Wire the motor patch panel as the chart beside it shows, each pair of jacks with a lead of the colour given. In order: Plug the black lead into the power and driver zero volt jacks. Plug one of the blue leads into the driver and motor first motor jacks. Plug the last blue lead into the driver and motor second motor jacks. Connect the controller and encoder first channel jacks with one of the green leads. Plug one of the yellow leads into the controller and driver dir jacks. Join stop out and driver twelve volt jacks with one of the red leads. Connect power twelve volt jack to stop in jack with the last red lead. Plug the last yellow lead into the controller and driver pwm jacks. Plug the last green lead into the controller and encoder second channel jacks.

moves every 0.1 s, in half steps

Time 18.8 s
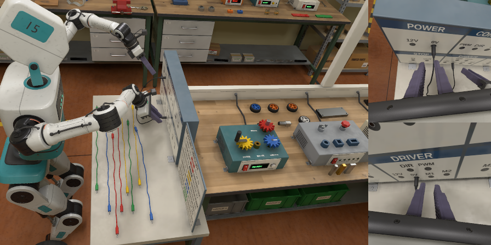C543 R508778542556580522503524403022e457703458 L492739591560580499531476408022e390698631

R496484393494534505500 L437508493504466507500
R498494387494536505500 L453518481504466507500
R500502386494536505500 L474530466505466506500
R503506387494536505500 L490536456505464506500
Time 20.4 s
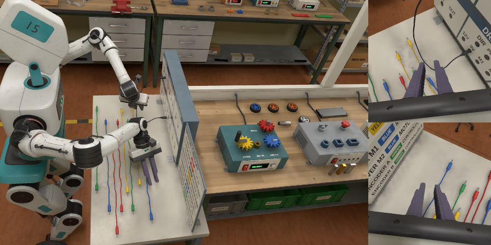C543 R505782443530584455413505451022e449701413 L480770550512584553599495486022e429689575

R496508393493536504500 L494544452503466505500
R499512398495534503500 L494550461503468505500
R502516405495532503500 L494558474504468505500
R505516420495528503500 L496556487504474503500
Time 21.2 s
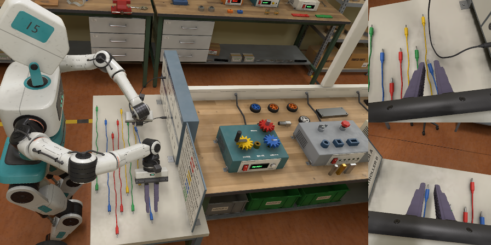C543 R506786415510582444402499482022e446708404 L478786542490582557598500518022e438708557

L501500502
hold
hold
R501510502 L498510501500492500500
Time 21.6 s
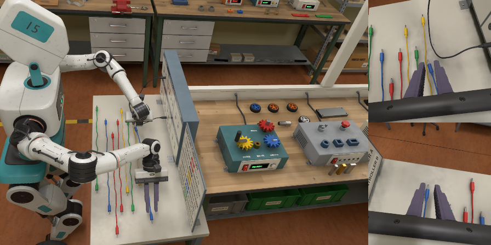C543 R506786415510582444402500482022e446708404 L478787542490582557598500518022e438707558

R500524504 L499524503500484500500
R501542506 L499542503500480500500
R501552506e513536505 L499552503500480500500
R500544504e508536498 L502544504500488500500
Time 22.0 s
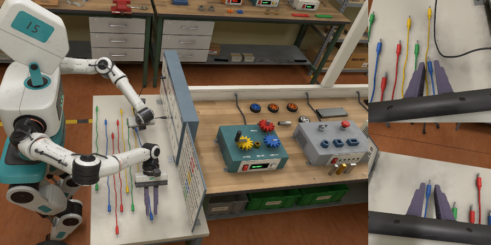C543 R506796416510582443402499482022e449712406 L478796543481582555595500532022e439715556

R501528502e504522498 L506528504499496498500
R500512500e501512497 L509512505
R500504500 L512506505500500500500
R500506500 L515504504
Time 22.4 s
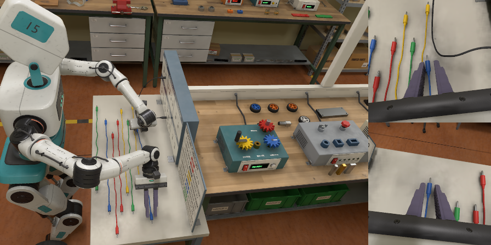C543 R506798416510582443402500482022e449716405 L480799544481582554594500533022e440719555

R500506500 L513506505
R500508500 L506508504
R500508500 L503508501e503516505
hold
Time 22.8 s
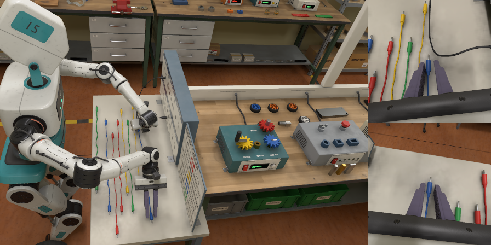C543 R506800416510582443402500482022e449716406 L481800544481582555594500533022e440722554

hold
hold
R500502500500500500478 L500504500498500501478
hold
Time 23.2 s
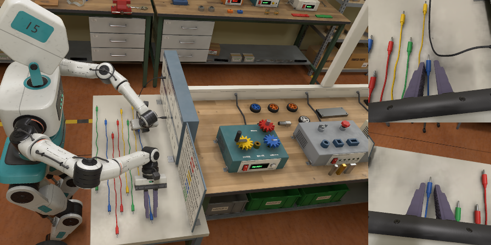C543 R506800416510582443402500482022e449716406 L481800544481582554594500533022e440722555

hold
hold
hold
L499504498500500500500
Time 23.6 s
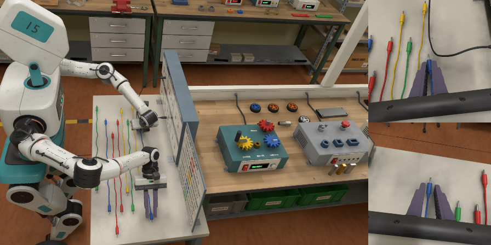C543 R506800416510582443402500482022e449716405 L481800544481582554594500533010e440722555

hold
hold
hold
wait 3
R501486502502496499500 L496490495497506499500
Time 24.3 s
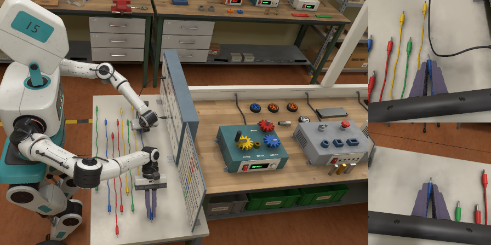C543 R506800416511582443402500482011e449716406 L481800544481582554594500533010e440722555

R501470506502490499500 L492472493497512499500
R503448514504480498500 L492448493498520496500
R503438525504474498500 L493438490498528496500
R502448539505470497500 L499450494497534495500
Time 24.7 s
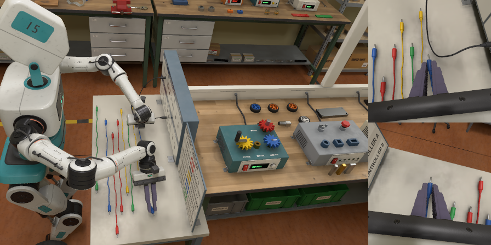C543 R506790420519583448405502468012e445712401 L480790543492583555598498518010e439711560

R499468552505468497500 L506472499496536495500
R499482561505468496500 L512488501496536497500
R500488567505468496500 L514494502497534495500
R498492568505468497500 L514496502497534495500
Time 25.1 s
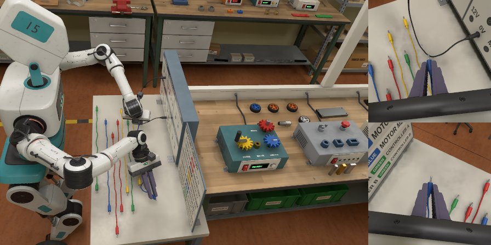C543 R506785433534584457416506446011e444709400 L482786543510584553599494490010e437703566

R497492566505468497500 L514496502496536495500
R497490566505466497500e501490506 L514498502496536495500
R498492568505466497500e501488506 L513498503497536495500
R498492568505468497500 L512496501497536495500
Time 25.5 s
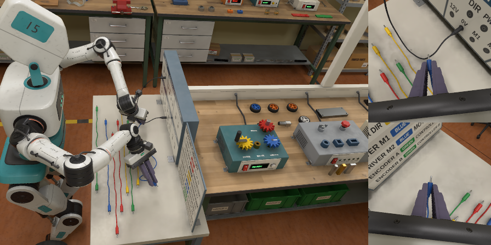C543 R505783448545584471433510426011e444707401 L485785543528585545592489463010e434699574

R496492569505468497500 L513496500496536495500
R496490569507468496500 L513496500496536495500e485482537
R496490569507466496500 L513498500497536495500
R493492568505466497500 L512496501496536493500
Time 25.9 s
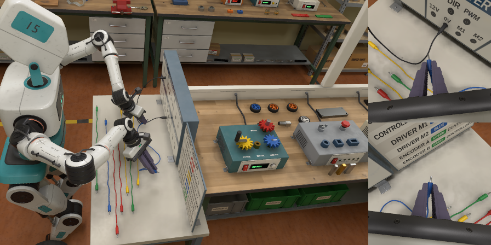C543 R505780463553584487454515412011e445707403 L488785543542584533578485439010e431695583

R494492570505468497500 L512496501496536493500
R494490570505468497500 L511496499497536495500
R493490568507466496500e502492508 L513496498496534495500
R493490568506466495500e504494507 L513496498496534495500
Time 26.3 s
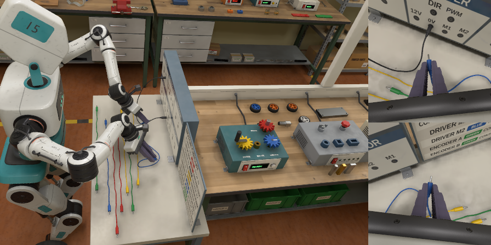C543 R503778478556583504478519404011e446706405 L491784543553583517558480421010e427695593

R496490569505468496500e508500512 L511496499497536495500
R508496561505468497500e507506510 L521500501497536495500
R521500552505470497500 L532506502497534495500
R541508538505472497500 L548510503497530495500
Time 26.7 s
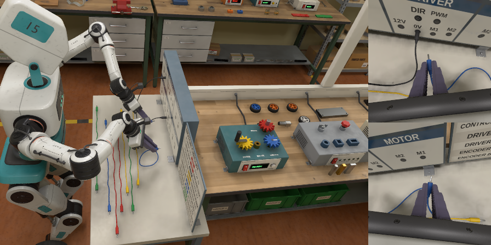C543 R505777492555581520502523403011e448707408 L495784543559581500533476409010e423697603

R553514525505476497500 L557514508497526495500
R547512515505482497500 L550514507496520497500
R531508509504488498500 L533508504499512498500
R515504504 L516502501499506498500
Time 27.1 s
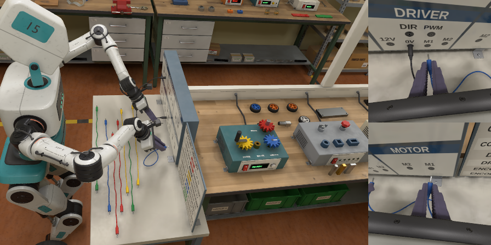C543 R515780496552579531517526405011e450711408 L506787544560579490518474405010e424702606

hold
hold
hold
R498506487495502498500
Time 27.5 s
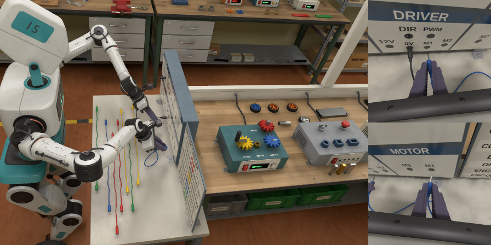C543 R515780496553579531517526405011e450711408 L506787544560579489517474405010e424703606

R498512474488506499500
R497520462484512499500
R493526450479514499500
R493528445479514497500
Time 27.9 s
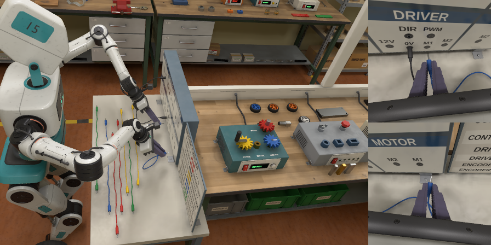C543 R514784488555581518510515402011e450710409 L506787544560579489517474405010e424702606

R493528445479514497500e503490512 L500500500
R494532452481512498500e505496511
R497532462487510500500
R500538473494506501500
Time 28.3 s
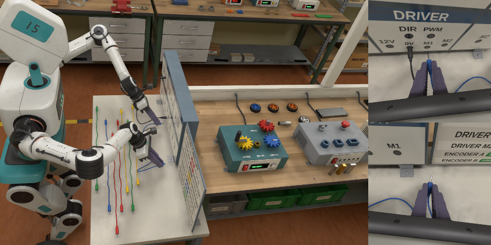C543 R513791478557582502501501400011e451710410 L506787544560579489517474405010e424702606

R501538484
R502530490
R500522491
R500512496
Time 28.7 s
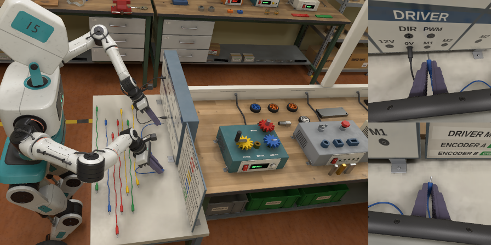C543 R513798475557582501501500400011e451714409 L506787544560579489517474405010e424702606

hold
R500502500
hold
hold
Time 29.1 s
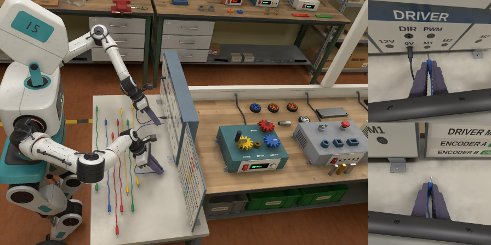C543 R513798475557582501501500400011e451714409 L506787544560579489517474405010e424702606

hold
hold
hold
hold
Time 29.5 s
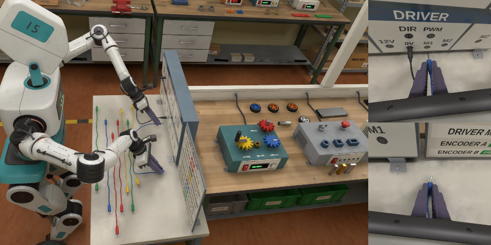C543 R513798475557582501501500400011e451714409 L506787544560579489517474405010e424702606

R500502500499500498509
R500504500
R500506500
R500508500
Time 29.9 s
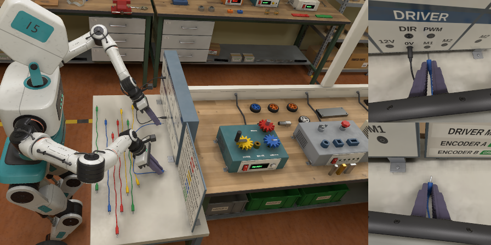C543 R513799475558582500501500400011e451714409 L506787544560579489517474405010e424702606

R500510500
R500508500499500503509
hold
R500502500500500500500
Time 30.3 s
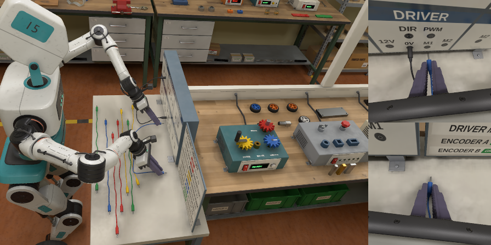C543 R513800475557582500501500400012e452715410 L506787544560579489517474405010e424702606

hold
R500504500
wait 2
R500504500500500500490
R500500500
R499488503
R499470507
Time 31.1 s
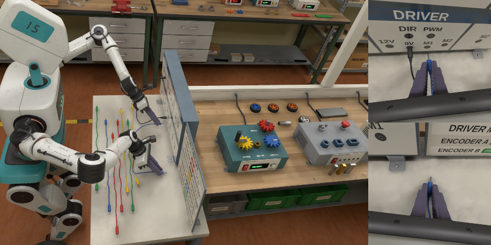C543 R513799475557582500501500400012e451715410 L506787544560579489517474405010e424702606

R500450518504498500500
R499442530510494502500
R498446546517488503500
R498456559524482504500e488490486
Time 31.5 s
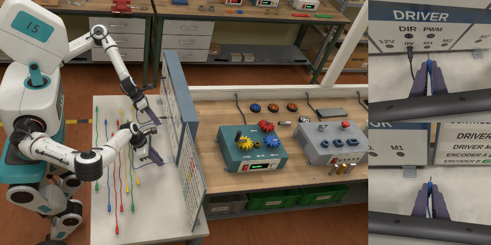C543 R513788482556582509505507400010e450711408 L506787544560579489517474405010e424702606

R500462564528482502500e491496487
R504466563525484501500e496502493
R508476547516488501500e503500505
R511488532509494500500e506504508
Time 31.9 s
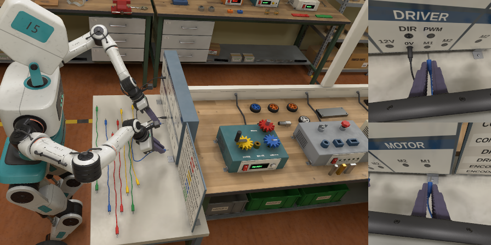C543 R514781494553580529517524404010e449710407 L506787544560579489517474405010e424702606

R510494515e504504505
Re502500504
R500502500
hold
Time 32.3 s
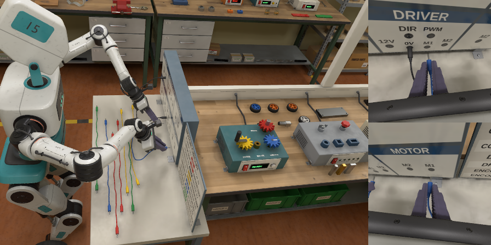C543 R515780496553579531518526405010e450710408 L506787544560579489517474405010e424702606

hold
R500500500
R508500503 L508500503
R522500505 L522498505
R529500506 L529498506e509500487
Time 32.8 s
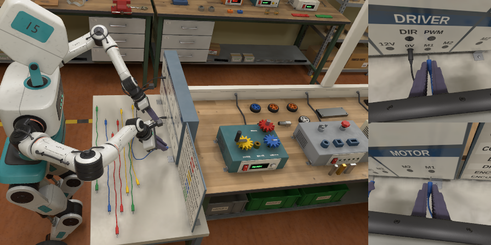C543 R517780497553579531517526405010e450710410 L509787545560579489517474405010e424703606

R527500505 L527500505
R521498506 L520498504
R520498504 L518500505
R523498502 L523498506501500497500
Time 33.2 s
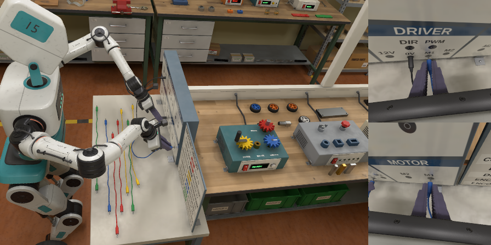C543 R521780498552580531517525405010e452711412 L513786545559580489517474405010e426703604

R528498502502500495500 L528498511502498495500
R527496500 L527498514
R530496498501502493500 L529496515502498495500
R530496498 L528496515504496494500
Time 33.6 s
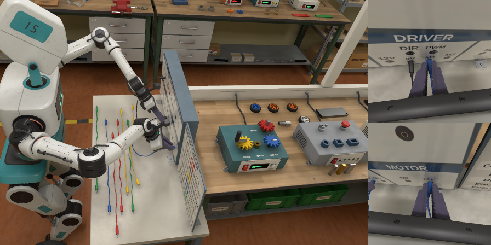C543 R524780498553579532518526405010e452712413 L515787546560580489517474405010e426704603

R528496498 L525496514
R521498498500504496500 L519498511502498495500
R511500499501502497500 L509498505501498497500
R504500500500502500500 L505498502499498498500
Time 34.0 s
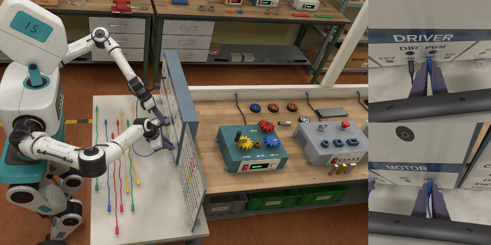C543 R524780498552579531518526405010e453712413 L515787546560580489517474405010e427704603

R504500500 L505498502
R504500500
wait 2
R500502500500500500500 L500502500500500500500
hold
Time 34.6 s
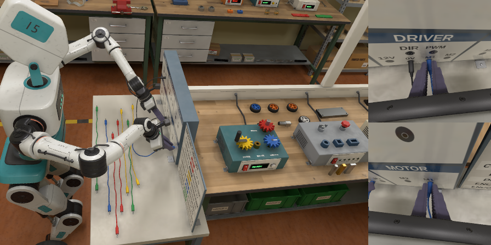C543 R524780498552579531517526405011e453711413 L515787546560580489517474405010e426704603

hold
hold
R500502500500500500512 L500502500500500500511
hold
hold
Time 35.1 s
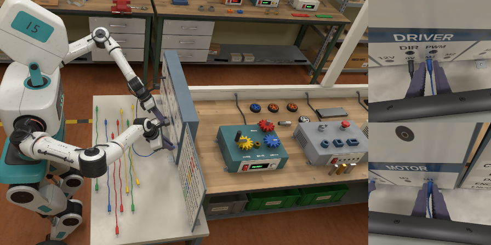C543 R524780498553579531517526405011e452711413 L515787546560579489517474405021e426704603

hold
hold
hold
R500496500 L500496500
R496492497 L496490502
